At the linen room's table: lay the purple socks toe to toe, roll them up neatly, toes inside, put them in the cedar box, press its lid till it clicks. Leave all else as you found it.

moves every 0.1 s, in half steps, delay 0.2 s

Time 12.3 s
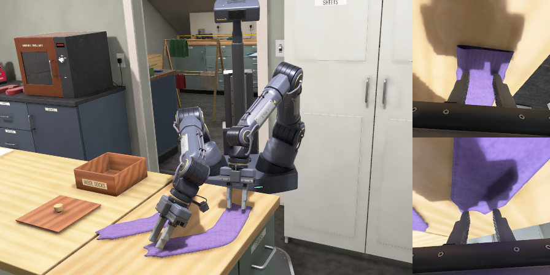C517 R456657509448579466554500416036e481594606 L516658559490594467596500471036e569564628

R498510501 L499510498
hold
L501504502
hold
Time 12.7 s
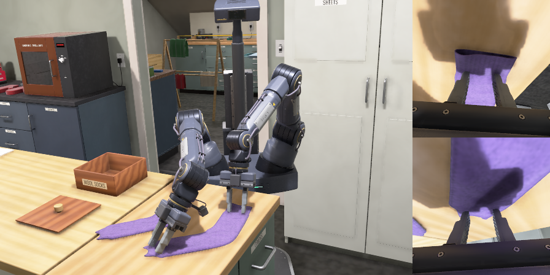C517 R455659509448579466554499416036e481595605 L516660558490594467596500471036e569565627

hold
R501502502500500500464 L501504502502500499490
L501504502502500499490
L501502502500500500490
hold
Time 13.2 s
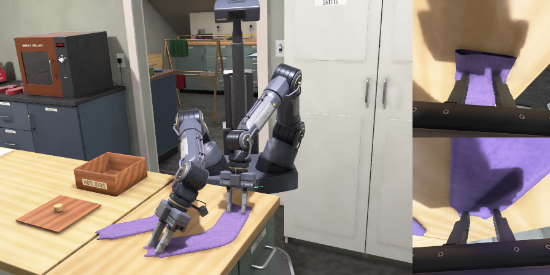C517 R455659509448578466554500416036e481595605 L516660558490594467596500471036e569565627

L501502502500500500490
L501502502500500500490
L501502502500500500492
L501502502500500500492
